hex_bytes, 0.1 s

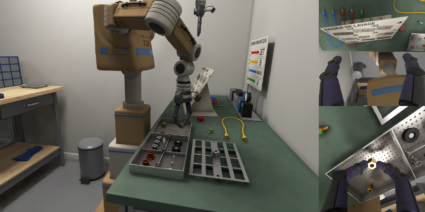R 102 282 791, 1 100 0, -75 1 -66, 13, tips 0 -15 145, 0 15 146. L 238 -139 1246, 0 100 0, -16 0 -99, 126, tips 0 75 146, 0 -74 147. Base. Camera 1218, 0 25 97, 100 -1 0

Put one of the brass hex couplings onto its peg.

89B8C07E28048018A7FFF8008008008008008007FC8087FE800800800000800800800800800800800800800
